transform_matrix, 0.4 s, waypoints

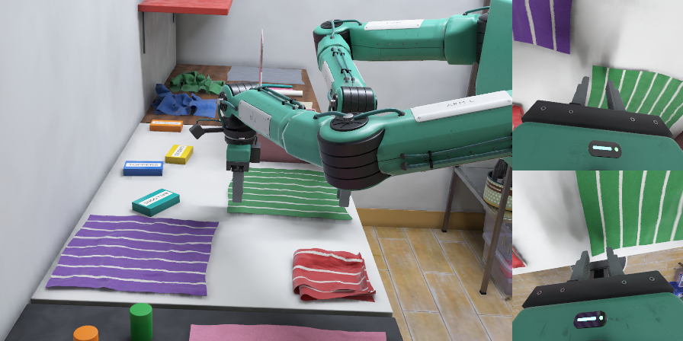R 416 -81 51, 1 0 -100, -1 -100 0, 32. L 645 -86 47, 0 0 -100, -1 -100 0, 32. Base. Camera 612 1064 570, 0 -93 -38, -100 -1 4
right matrix: 1.000 -0.009 0.011 0.416 -0.009 -1.000 0.002 -0.081 0.011 -0.002 -1.000 0.051; gripper: 0.032
left matrix: 1.000 -0.015 0.001 0.645 -0.015 -1.000 -0.001 -0.086 0.001 0.001 -1.000 0.047; gripper: 0.032
base: 0.000 0.000 0.000

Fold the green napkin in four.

right matrix: 1.000 -0.005 0.008 0.416 -0.005 -1.000 0.003 -0.080 0.008 -0.003 -1.000 0.013
left matrix: 1.000 -0.006 0.001 0.645 -0.006 -1.000 0.000 -0.086 0.001 0.000 -1.000 0.012
base: 0.000 0.000 -0.001
